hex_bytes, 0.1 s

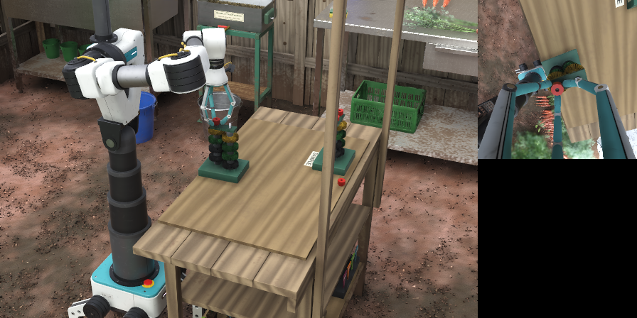R -82 1077 2094, 0 100 0, 33 0 -95, 28, tips 0 -21 199, 18 10 199, -17 11 199. Base. Camera 1290, 0 51 86, 100 0 0

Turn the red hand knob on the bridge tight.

8058027FE7F47FB756D1A8007F3801800800800800800800800800800
